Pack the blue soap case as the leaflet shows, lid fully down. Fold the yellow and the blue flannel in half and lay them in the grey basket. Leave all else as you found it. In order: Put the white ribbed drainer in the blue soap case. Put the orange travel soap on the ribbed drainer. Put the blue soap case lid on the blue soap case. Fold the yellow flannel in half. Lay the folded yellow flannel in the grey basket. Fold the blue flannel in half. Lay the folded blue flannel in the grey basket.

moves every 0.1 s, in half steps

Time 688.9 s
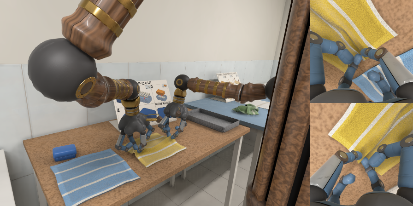C516 R526608480486598490434498575003t500490678i534500632m500512679r466500632e625533432 L486608442512598513568502426001t500511679i534500632m501490678r466500632e463511334

R501466496 L504466501
R503478497 L504476499
hold
hold
hold
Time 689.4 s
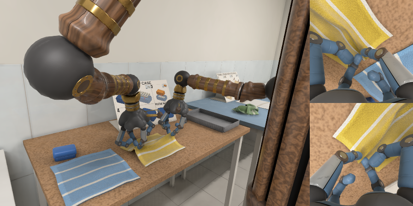C516 R526604479486598490434498575003t500490678i534500632m500512679r466500632e625533432 L486604443512598513568502426001t500511679i534500632m501490678r466500632e462510333

hold
hold
hold
L504500501
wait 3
R503498497
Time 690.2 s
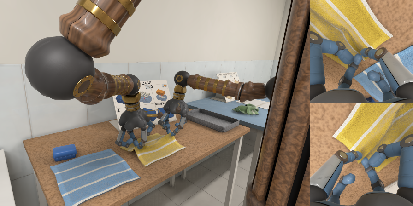C516 R526604479486598490433498575003t500490678i534500632m500512679r466500632e625533432 L486604443512598513567502426001t500511679i534500632m501490678r466500632e463510334

R503484497e507500513 L502484498
R505454497500498500500 L502452498
R508430498 L502428498
R505422497 L502420500
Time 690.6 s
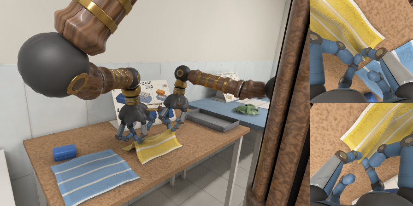C516 R526596479486598490433498574003t500490678i534500632m500512679r466500632e626533433 L486595442511598513568502426001t500511679i534500632m501490678r466500632e460508332

R503420497 L502420500
R502418498 L502418500
R498422492500504500500 L492422502498506498500
R493432479500516500500e498494527 L473432506498516498500
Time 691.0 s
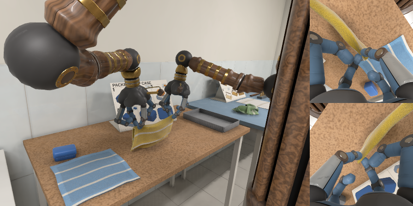C516 R526578478486599490434498575003t500490678i534500632m500512679r466500632e627532440 L485578442512599513566502425001t500511679i534500632m501490678r466500632e456505332

R485448466498526500500 L452448506500526500500
R470466455498532500500 L434464508500532500500
R465480452500530500500 L432478507500532500500
R469490462500524500500 L444490508500526500500
